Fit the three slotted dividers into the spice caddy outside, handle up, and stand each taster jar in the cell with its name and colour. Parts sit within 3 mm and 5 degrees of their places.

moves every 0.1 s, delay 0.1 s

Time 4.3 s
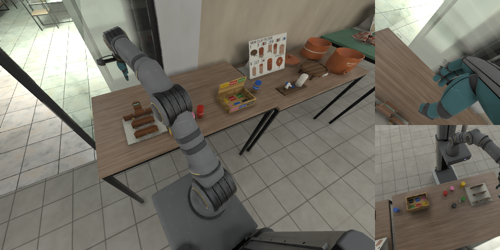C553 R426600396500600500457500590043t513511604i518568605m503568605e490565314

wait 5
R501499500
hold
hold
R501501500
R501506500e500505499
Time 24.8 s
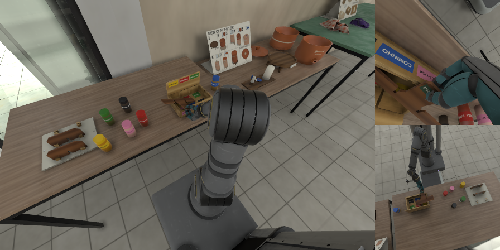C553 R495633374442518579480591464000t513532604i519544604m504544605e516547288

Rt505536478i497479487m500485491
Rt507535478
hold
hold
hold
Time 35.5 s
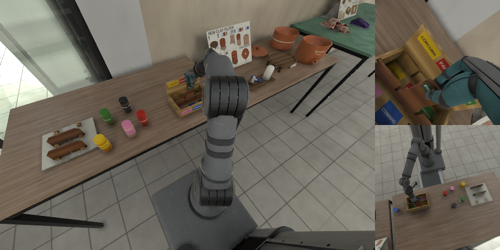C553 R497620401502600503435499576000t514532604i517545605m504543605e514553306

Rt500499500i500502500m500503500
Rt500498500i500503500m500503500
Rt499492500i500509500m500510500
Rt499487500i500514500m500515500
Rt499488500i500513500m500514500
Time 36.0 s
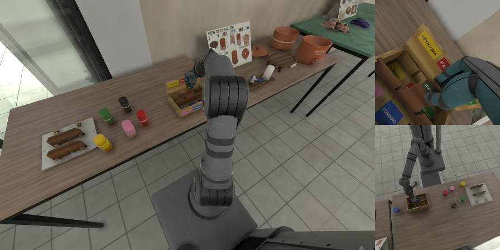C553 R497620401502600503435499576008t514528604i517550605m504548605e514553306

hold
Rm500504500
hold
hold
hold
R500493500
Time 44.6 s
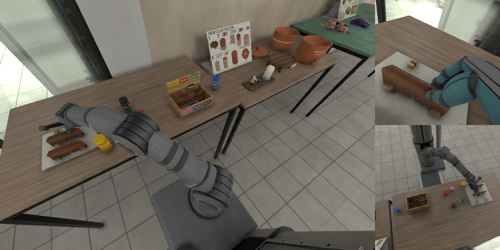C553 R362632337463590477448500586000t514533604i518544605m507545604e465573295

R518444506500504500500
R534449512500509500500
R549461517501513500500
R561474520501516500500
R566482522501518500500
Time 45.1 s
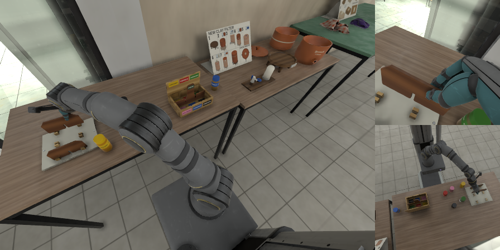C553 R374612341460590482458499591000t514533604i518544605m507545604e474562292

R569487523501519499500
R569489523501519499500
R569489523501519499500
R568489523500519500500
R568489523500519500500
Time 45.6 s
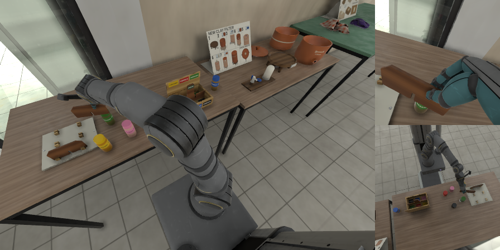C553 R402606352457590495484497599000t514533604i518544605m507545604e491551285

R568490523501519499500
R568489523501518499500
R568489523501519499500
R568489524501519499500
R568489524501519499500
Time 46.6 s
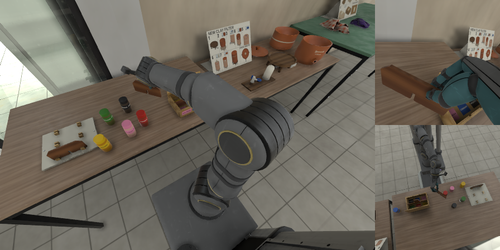C553 R459596372461590521538495592000t514533604i518544605m507545604e519546279

R566489523501518499500
R566489523501518500500
R567489523501519500500
R566489523501519500500
R566489524501519499500
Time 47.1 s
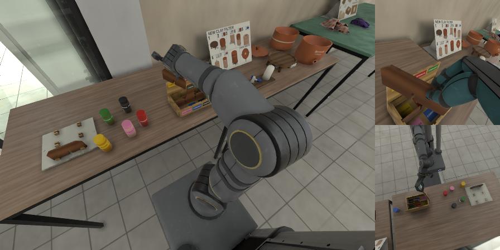C553 R487592383468589532561494579000t514533604i518544605m507545604e524546276

R566489524501519499500
R563493524501518499500
R550513522501516500500
R534536520501513500500
R515556516501510500500
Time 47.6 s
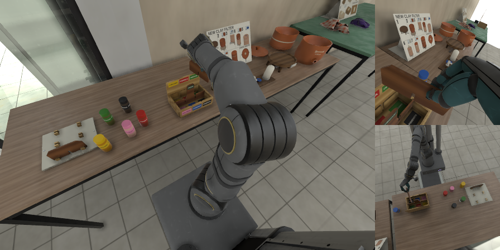C553 R513591393478589540579493560000t514533604i518544605m507545604e520546279

R501565512
R491565508
R488559505500501500500e468507522
R490540503e476506515
R494520501
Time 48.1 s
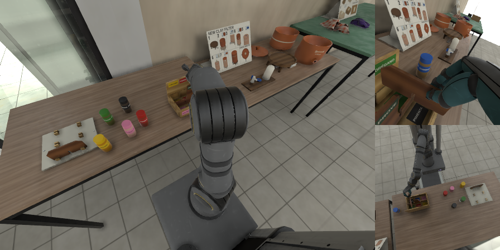C553 R513617397481589542583492555000t514533604i518544605m507545604e508547289

hold
hold
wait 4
R499500501
hold
hold
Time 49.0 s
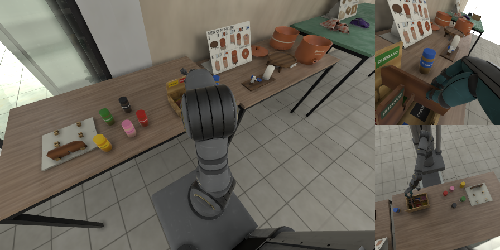C553 R512620397481589542583492555000t514533604i518544605m507545604e504548290

R500500500
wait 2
R497501502499502501500
R494503503497503502500
R491504504496504503500
R491504504496505503500
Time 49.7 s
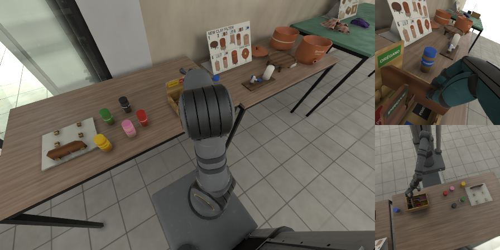C553 R511620398481589541585494553000t514533604i518544605m507545604e503548291

R493504503497503502500
R497504502
R499505501
R500505501
R500507500
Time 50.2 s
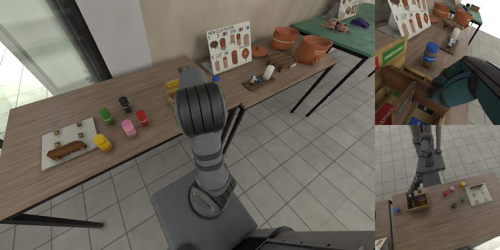C553 R509622399480590538586498550000t514533604i518544605m507545604e501549294

R500508500
R501514500
R501519500
R501523500
R500523500
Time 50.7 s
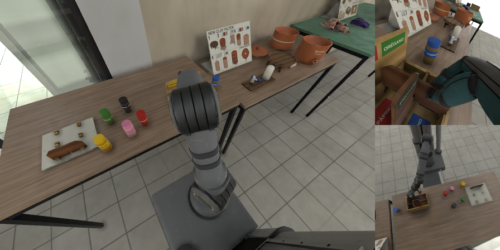C553 R509628398480590538586498550000t514533604i518544605m507545604e499551295

R500520500
R500515500
R500509500
hold
hold
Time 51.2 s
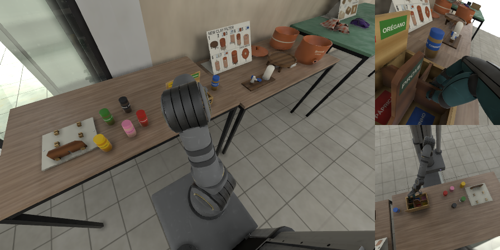C553 R509634398480590538586498550000t514534604i518544605m507545604e495553298

hold
Rt503519492i499488494m499493497
Rt500499500i500499500m500499500
Ri500501500m500501500
Rt499499500i500502500m500502500
Rt500499500i500502500m500502500
Rt500498500i500503500m501502500
Rt499491500i500510500m500508500
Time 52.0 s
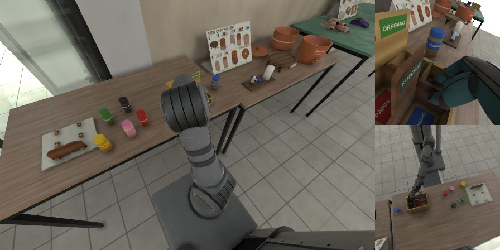C553 R509635398480590538586498550004t514531604i518547605m507548605e494553298

Rt499486500i500515500m499513500
hold
Rm497508500
hold
Rm498502500
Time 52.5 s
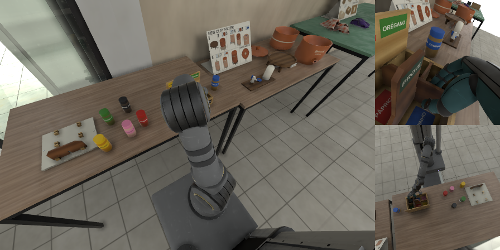C553 R509635398480590538586498550031t513518604i518561605m506561605e494553298

hold
Rm499500500
R501493500
R500480500
R498463499
R494448497500498500500
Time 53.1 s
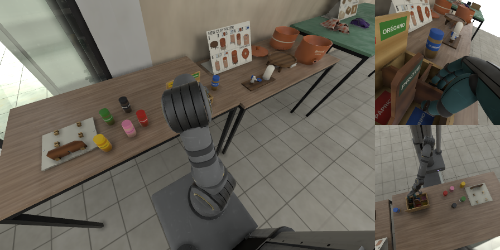C553 R509633398480590538586498550033t513516604i518562605m504562605e496552297

R484442492500495500500
R472444485500490500500
R460455479499486500500
R451467474499483500500
R445480471499482499500
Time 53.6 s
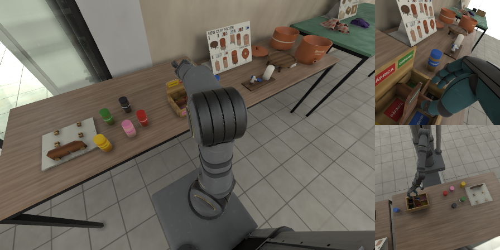C553 R500611394476590536581498558033t513516604i518562605m503562605e508547286

R442490469499481499500
R441498468499480499500
R440503468499480500500
R440505468499479500500
R440506468499479500500
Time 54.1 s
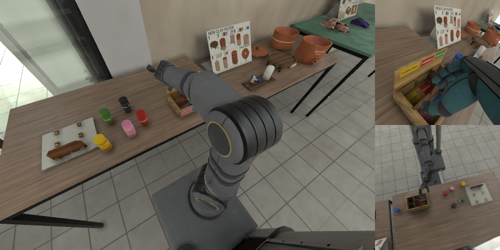C553 R476606380469591528562497578033t513516604i518562605m503562605e516546280

R440507468499479500500
R440507468499480500500
R440507468500480500500
R440507468500480500500
R440507468499480500500
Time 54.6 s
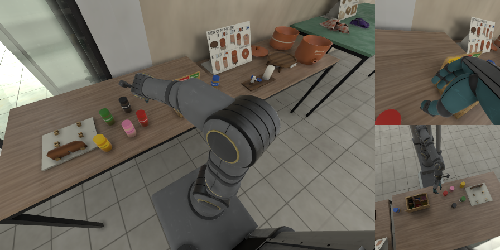C553 R450609366463591517536498593033t513516604i518562605m503562605e515546280

R440506468499480500500
R440506469499480500500
R440506468500479500500
R440507468500479500500
R440507468499480500500
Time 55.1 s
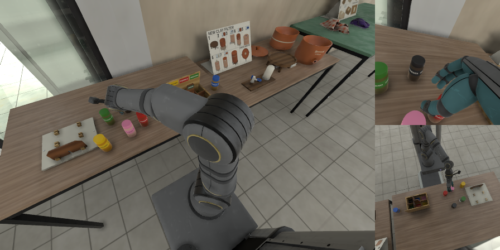C553 R425612351460592505508498600033t513516604i518562605m503562605e506546281

R440507469499480500500
R440507469499480500500
R440507469500480500500
R440508469500480500500
R441511469500480500500
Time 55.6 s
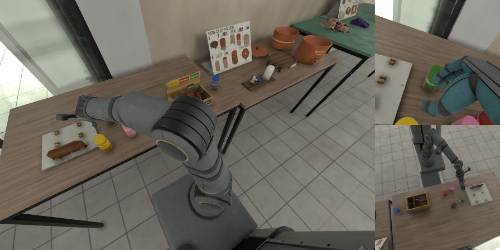C553 R399615336462592492478499598033t513516604i518562605m503562605e493549283

R441514469499480500500
R447519473499482500500
R457524478499485501500
R472522486500490501500
R486514493
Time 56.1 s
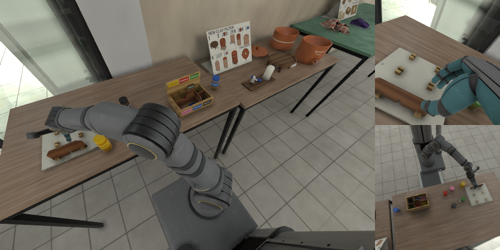C553 R376622323466592482452500588033t513516604i518562605m503562605e478558286

hold
hold
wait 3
R501499501
R502499501
hold
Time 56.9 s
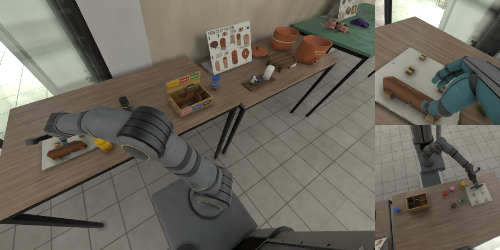C553 R372625321466592480448499586033t513516604i518562605m503562605e475560287

hold
R501499501
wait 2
R500508501t500505500i500496500m500495500
R500516501
R501523501i500496500m500495500
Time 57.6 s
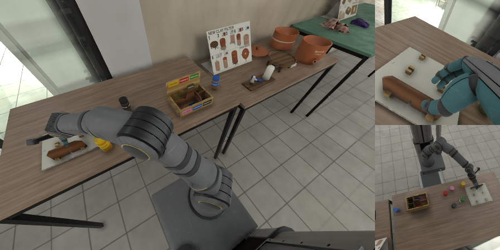C553 R372626321466592480448499586029t513518604i518561605m503560605e475560287

R501523501t500504500i500496500m500495500
R501515501t500504500i500496500m500495500
Ri500496500m500495500
R501502500t500504500i500496500m500495500
Rt500504500i500496500m500495500
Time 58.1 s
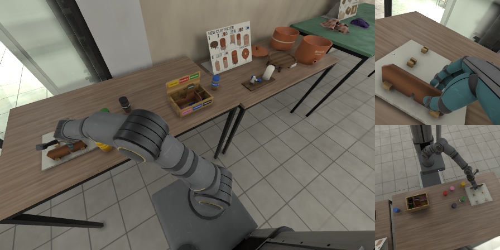C553 R372634321466592480448499586017t513524604i518555605m504553605e473562287

Ri500496500m500495500
Rt500504500i500495500m500495500
Rt500504500i500495500m500495500
Rt500504500i500495500m500495500
Rt500504500i500495500m500495500
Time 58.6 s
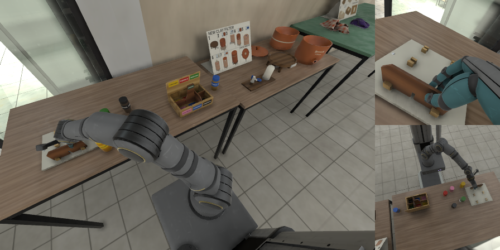C553 R372634321466592480448499586005t513529604i518548605m504546606e473562287

Rt500499500i500495500m500500499
Rt500507498i499496498m500497498
Rt502522491i498488494m501492496
Rt504534481i498481488m501487493
Rt505536478i499478487m501486492
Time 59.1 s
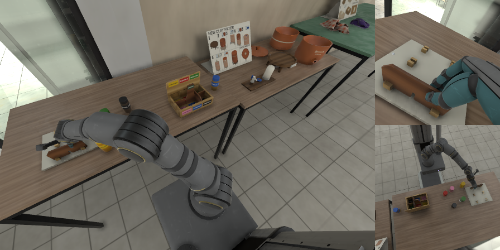C553 R372634321466592480448499586000t513531604i516544605m504544605e473562287

Rm501485492
hold
hold
Rt507534479m502485491
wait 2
R501499501499500500500t506534479
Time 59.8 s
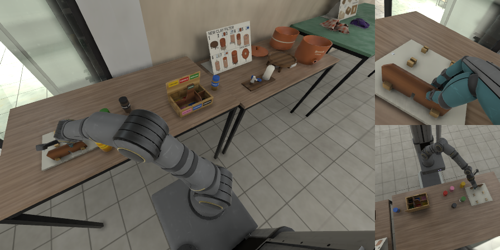C553 R372634321466592480448499586000t513533604i517544604m503544606e473562287

hold
hold
hold
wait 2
R501486500
R502472500
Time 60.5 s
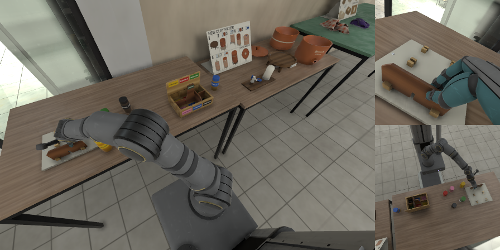C553 R372634321466592480448500586000t513533604i517544604m503544606e473562287

R506454502500502500500
R513444506500504500500
R524443511500508500500
R535448516501512500500
R546460520501516500500
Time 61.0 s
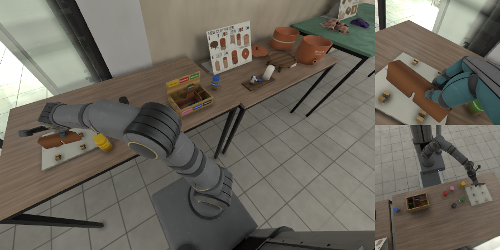C553 R377614323465592482453500588000t515533604i517544605m504542605e480556286

R554470524501518500500
R559482526501520500500
R562489528501521500500
R562496528501522499500
R563500528501522499500
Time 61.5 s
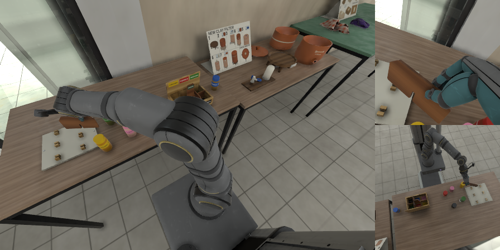C553 R399604334461592494479498598000t516533604i517544605m504542605e495549282

R563503528501522499500
R563504528501522500500
R562504528501522499500
R562504528501522499500
R562504528501522499500
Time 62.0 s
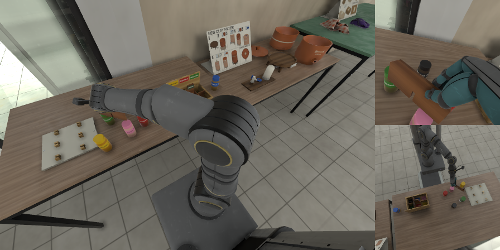C553 R425605346461592508510496599000t516533604i517544605m504542605e509546279

R562504528501522500500
R562504528502521500500
R561504528502521499500
R561503528501521499500e514500498
R560503528501522499500e511500500
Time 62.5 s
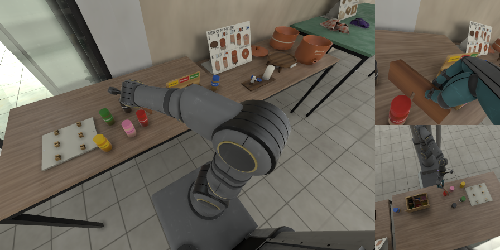C553 R452606359466592521541494591000t516533604i517544605m504541605e518546277

R560504528501522500500
R560505528501522500500
R559507530501522500500
R558510531501522500500
R555515533502521499500
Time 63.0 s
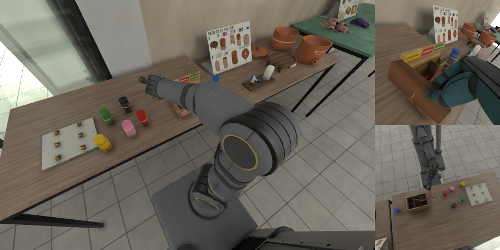C553 R477608371474591532567493574000t516533604i517544605m504541605e521546277

R550521534502519499500
R536527533501515499500
R521529529501511500500
R509522519
R503512510
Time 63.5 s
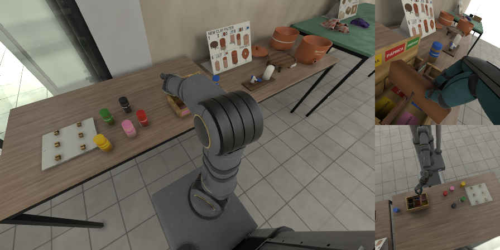C553 R494618385483591538583492556000t516533604i517544605m504541605e511546284

hold
hold
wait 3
R499500500
hold
R499500500
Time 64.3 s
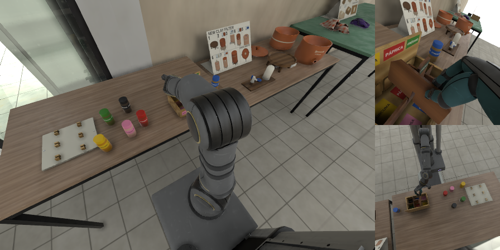C553 R494620386483591539583492555000t516533604i517544605m504541605e507547286

hold
hold
R500500500501497499500
R500500500501494497500
R500500500502490495500
R500500501503487494500
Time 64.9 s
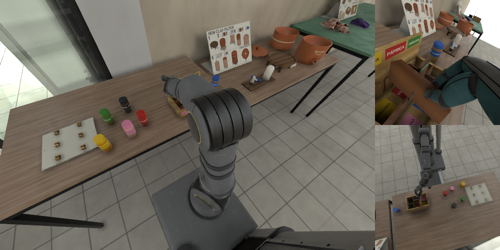C553 R494620386484591539582490557000t516533604i517544605m504541605e508547286

R500500501503488495500
R500500501503490496500
hold
R501500500501497499500
hold
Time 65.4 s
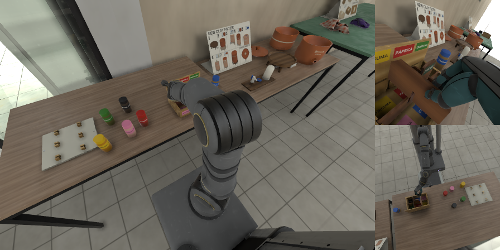C553 R494620386484590540571483568000t516533604i517544605m504541605e510546284

hold
R500500501
hold
R500501505
R501502508
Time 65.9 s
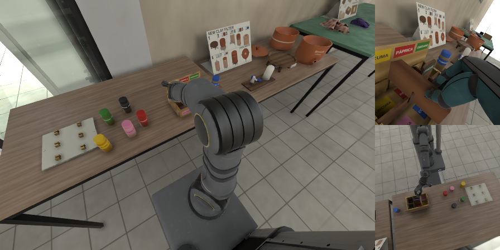C553 R494620386483590540571482569000t516533604i517544605m504541605e511546284

R502504511500500499500
R502504512
R501504509
R500504505
R500504502
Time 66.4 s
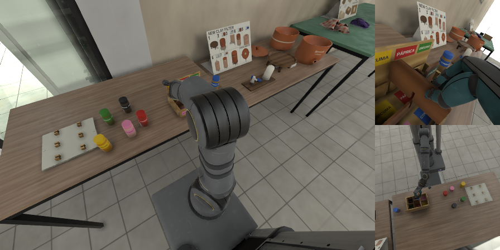C553 R495622390484590540570482569000t516533604i517544605m504541605e507547287

R500505501
R500506501
R500509500
R500514500
R500520500
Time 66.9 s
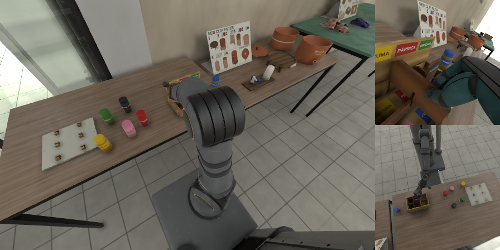C553 R494625390484590540570482569000t516533604i517544605m504541605e506547288

R500523500
R500523500
R500520500
R500515500
R501509500
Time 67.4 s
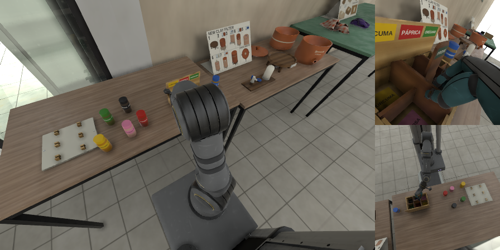C553 R494634390484590540570482569000t516533604i517544605m504541605e501549291

hold
hold
hold
Rt502526486i499482491m501490494
Rt501510496i500494497m500497498
Rt500499500i500501500m500501500
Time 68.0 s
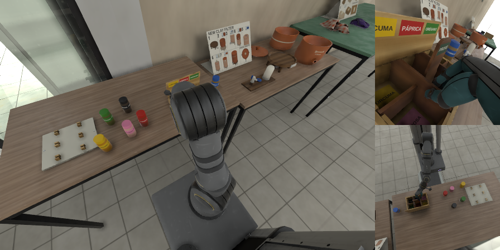C553 R495635390484590540570482569000t517533604i517545605m503541605e500549292

Rt500499500
Rt499498500i499501500m500502500
Rt499498500i500502500m500502500
Rt499495500i500506500m500508500
R500500501t497488500i500512500m501514500
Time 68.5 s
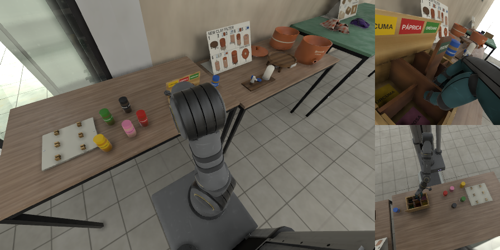C553 R495635390484590540570482569003t516530604i517548605m503544605e500549292

Rt497484500i500515500m501514500
Rt497482500i500518500m500518500
Rt498482501i501518500m500518501
Rt499484500i501516500m500519500
Rt500490500
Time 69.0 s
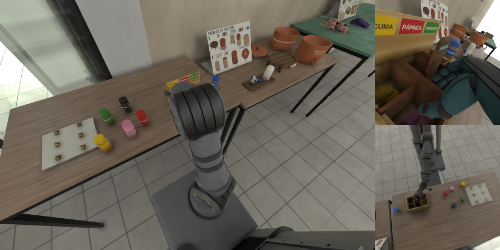C553 R495635390484590540570482569049t513508605i518571606m504569605e499549292

hold
hold
hold
R500498500
R500489500
R500476500
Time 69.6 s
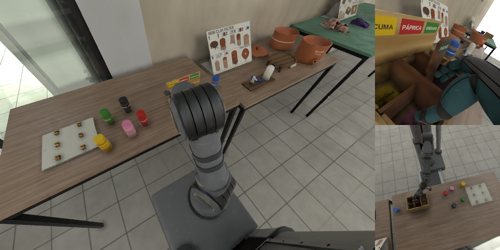C553 R495635390484590540570482569065t513500604i518578605m504578605e500549292

R500459501
R499446500
R495440498499499500500
R488442494498497500500
R472457487496493499500
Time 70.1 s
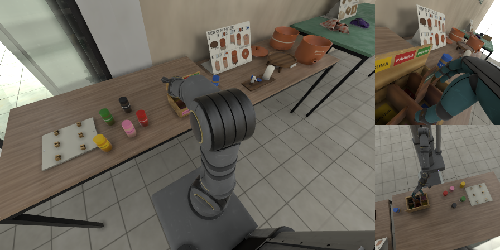C553 R494616390484590540570482569065t513500604i518578605m504578605e509546286

R458476480494490498500
R447496475493488498500
R444508473492487498500
R443515473492487498500
R444518473492487498500
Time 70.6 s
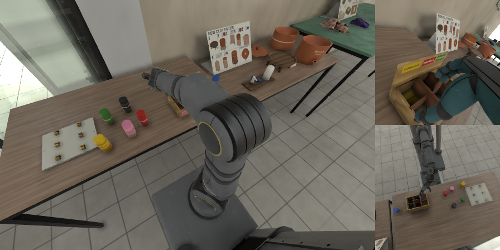C553 R475609380481594529558487580065t513500604i518578605m504578605e512546281

R444519473492487498500
R444519473492486498500
R444518474492486498500
R445518474493487499500
R452516477493489499500
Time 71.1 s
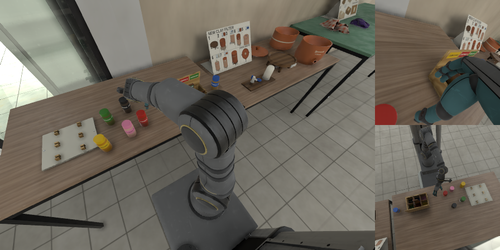C553 R451617368481597514541495591065t513500604i518578605m504578605e505547283

R460513481494491499500
R476508489496494499500
R489504495
hold
hold
